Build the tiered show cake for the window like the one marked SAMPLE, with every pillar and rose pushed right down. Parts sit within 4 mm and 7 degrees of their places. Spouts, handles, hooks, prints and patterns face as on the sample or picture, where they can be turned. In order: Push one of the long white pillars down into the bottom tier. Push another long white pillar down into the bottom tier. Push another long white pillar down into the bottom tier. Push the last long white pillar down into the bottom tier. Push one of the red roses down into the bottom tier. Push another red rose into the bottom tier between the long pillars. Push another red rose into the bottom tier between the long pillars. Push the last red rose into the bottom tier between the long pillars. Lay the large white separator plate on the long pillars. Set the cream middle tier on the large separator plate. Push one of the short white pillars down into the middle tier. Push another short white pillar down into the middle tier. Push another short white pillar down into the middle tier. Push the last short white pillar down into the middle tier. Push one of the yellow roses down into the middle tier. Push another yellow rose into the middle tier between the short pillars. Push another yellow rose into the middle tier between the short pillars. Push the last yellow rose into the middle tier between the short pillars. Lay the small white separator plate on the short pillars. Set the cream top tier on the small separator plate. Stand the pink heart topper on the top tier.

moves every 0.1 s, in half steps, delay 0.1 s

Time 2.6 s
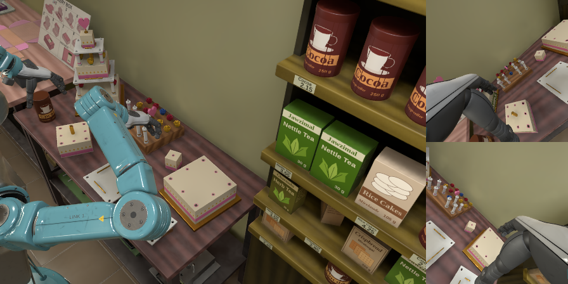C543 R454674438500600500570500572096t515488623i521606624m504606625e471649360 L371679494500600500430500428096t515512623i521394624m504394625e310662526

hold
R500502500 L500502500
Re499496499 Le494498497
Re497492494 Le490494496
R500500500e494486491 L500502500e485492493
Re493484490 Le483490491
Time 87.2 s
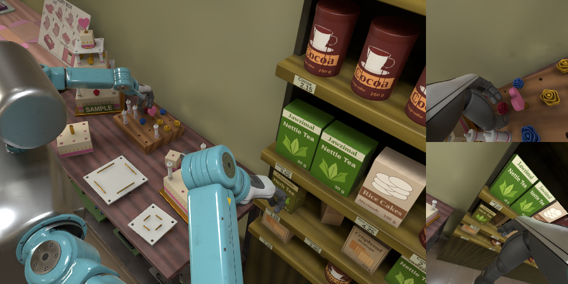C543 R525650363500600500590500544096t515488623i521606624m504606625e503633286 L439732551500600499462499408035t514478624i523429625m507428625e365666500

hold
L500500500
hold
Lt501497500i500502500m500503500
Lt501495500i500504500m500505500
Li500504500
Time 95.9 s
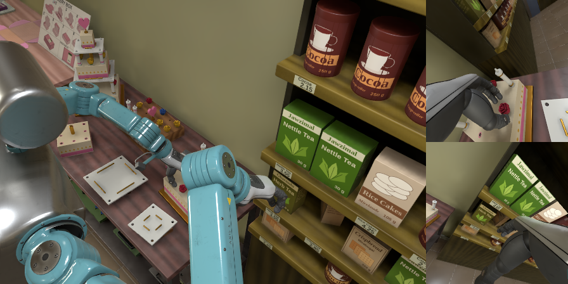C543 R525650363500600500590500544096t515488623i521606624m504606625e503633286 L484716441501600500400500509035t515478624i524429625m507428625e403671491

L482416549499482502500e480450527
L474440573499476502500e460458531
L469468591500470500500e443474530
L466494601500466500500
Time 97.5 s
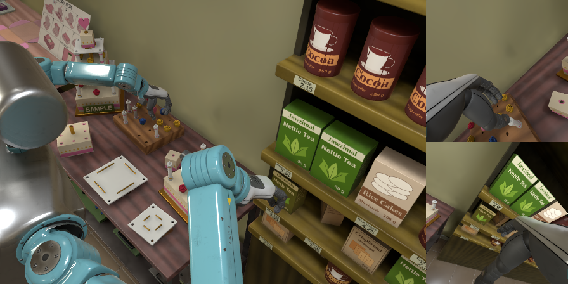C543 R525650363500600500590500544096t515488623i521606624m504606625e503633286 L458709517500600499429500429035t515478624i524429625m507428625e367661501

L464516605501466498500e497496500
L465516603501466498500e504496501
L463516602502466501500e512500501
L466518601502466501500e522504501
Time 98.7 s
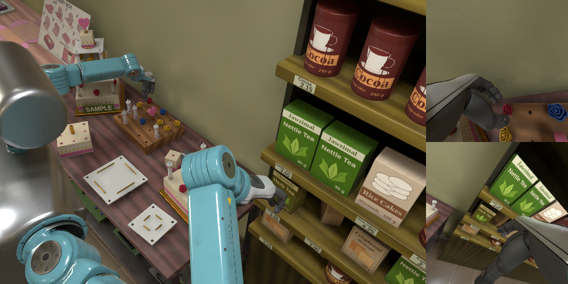C543 R525650363500600500590500544096t515488623i521606624m504606625e503633286 L440727568500600500481500402035t515478624i524429625m507428625e378666500

hold
L502512501
L503524502
L503530500
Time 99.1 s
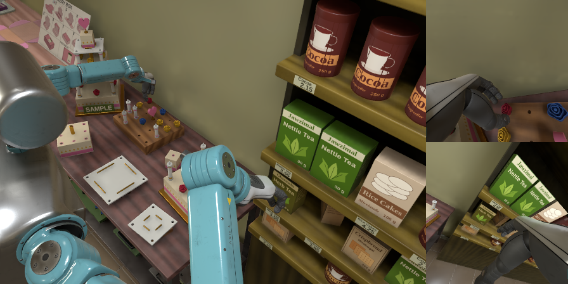C543 R525650363500600500590500544096t515488623i521606624m504606625e503633286 L440728568500600500481500402035t515478624i524429625m507428625e379667499

L503526500
L500516500
L500506500
hold
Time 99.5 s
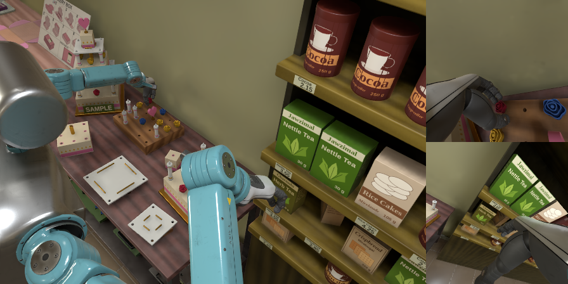C543 R525650363500600500590500544096t515488623i521606624m504606625e503633286 L441733568500600500481500402035t515478624i524429625m507428625e380668499

hold
Lt500497500i500502500m499503500
Lt500494500i500504500m499505500
Lm500505500
Lt500495500i500504500m500505500
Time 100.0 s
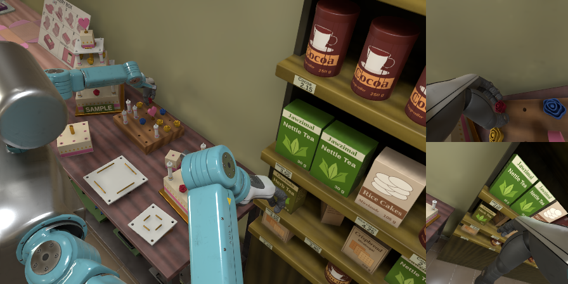C543 R525650363500600500590500544096t515488623i521606624m504606625e503633286 L440733568500600500481500402028t515475624i524431625m506432625e380668499

Lt500496500i500504500m500505500
Lt500496500i500504500m500505500
Lt499498500i500504500m500503500
Lt499501500i500504501m500500499
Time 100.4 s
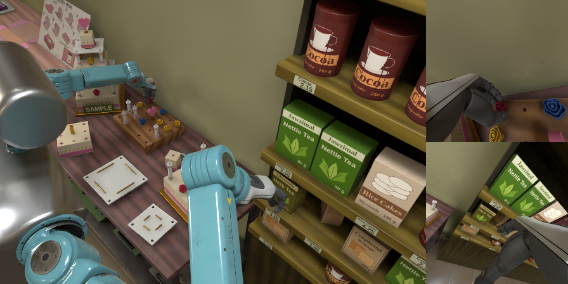C543 R525650363500600500590500544096t515488623i521606624m504606625e503633286 L440733568500600500481500402020t516471625i524436625m506436626e380668499

Lt500498499i499500500m500502499
Lt501489497i499503499m500506498
Lt502480494i498506497m500510497
Lt502482495
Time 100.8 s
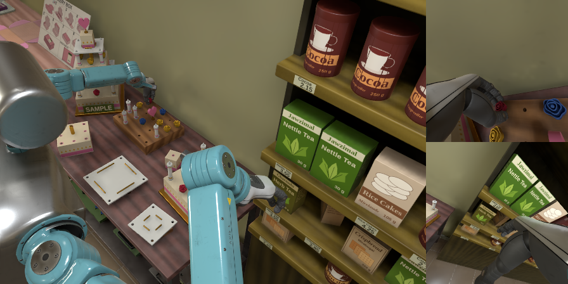C543 R525650363500600500590500544096t515488623i521606624m504606625e503633286 L440733568500600500481500402019t515470624i524437625m506437625e380668499

Li499507498
Lt501484495
L500496500t501483495i499508498m499509496
L502482501
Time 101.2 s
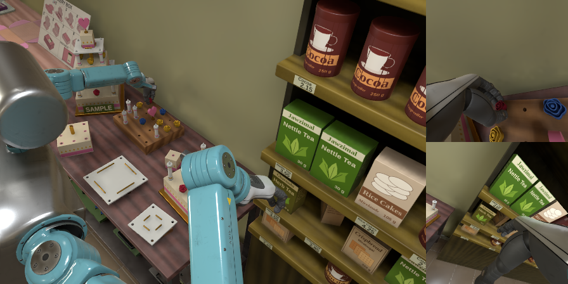C543 R525650363500600500590500544096t515488623i521606624m504606625e503633286 L440733568500600500481500402017t516469624i524437625m507437626e380668499

L502464501m499510496
L501444498t501482494i499508497
L501430496
L505424486500504500500t501481494i499509497e479462512
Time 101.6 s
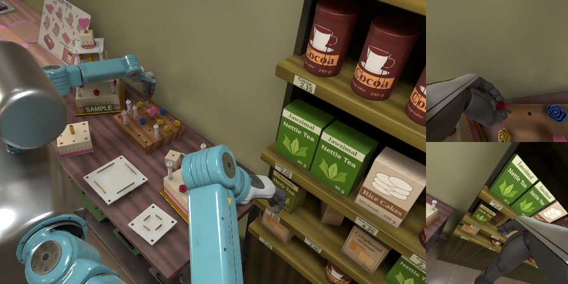C543 R525650363500600500590500544096t515488623i521606624m504606625e503633286 L441724568500600500481501402017t516469624i524437625m506437625e378666500

L510424475499510502500e479466509
L519432457499516502500t501480493m500510496e475474507
L526444440498522499500i498509497
L534464423498526499500t501479492i498510497m500511495
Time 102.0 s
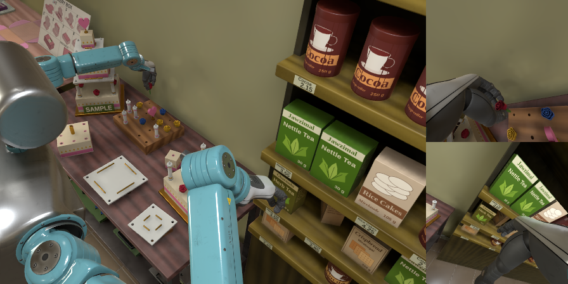C543 R525650363500600500590500544096t515488623i521606624m504606625e503633286 L444709561500600500472500404017t516469624i524437625m506437625e374659501

L539480412500530500500t501478492
L545494404499534502500m499512495
L545500401499536502500
L546504400498536499500
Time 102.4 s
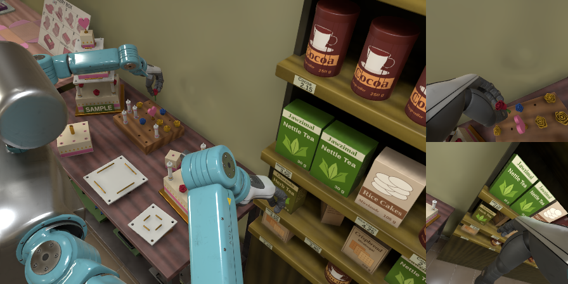C543 R525650363500600500590500544096t515488623i521606624m504606625e503633286 L453705540500600501448500414016t516469624i524437625m506437625e369659502

L545504401498536499500e506502499
L545504401497536500500e514500501
L545504401499534502500e520504500
L545504401500534500500
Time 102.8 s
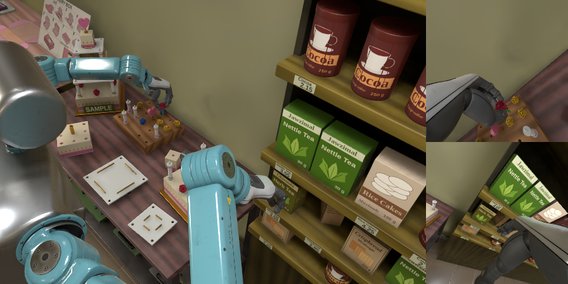C543 R525650363500600500590500544096t515488623i521606624m504606625e503633286 L463706518500600500428500431016t516469624i524437625m506437625e372660502

L545502401498536499500
L545504401498536499500
L545504401500534500500
L546504400500534500500
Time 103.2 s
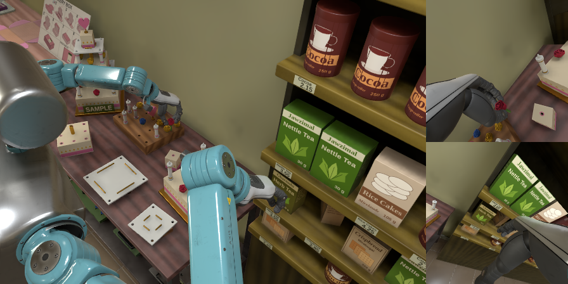C543 R525650363500600500590500544096t515488623i521606624m504606625e503633286 L471706500500600500414501449016t516469624i524437625m506437625e377662501

L546504400499536502500e551506490
L545504401497536500500e553504489
L545504404498534499500e553506484
L540514411500532500500
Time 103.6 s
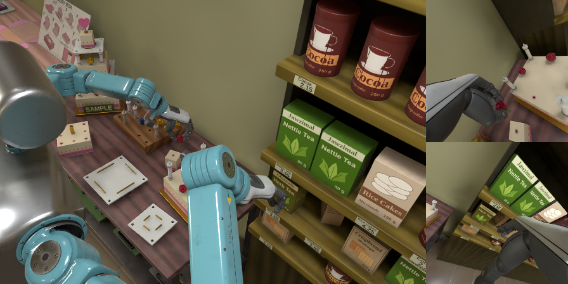C543 R525650363500600500590500544096t515488623i521606624m504606625e503633286 L481707479500600500404500473016t516469624i524437625m506437625e387664499

L534522426500528500500
L521534454500516500500
L509536481498506499500
L501524496
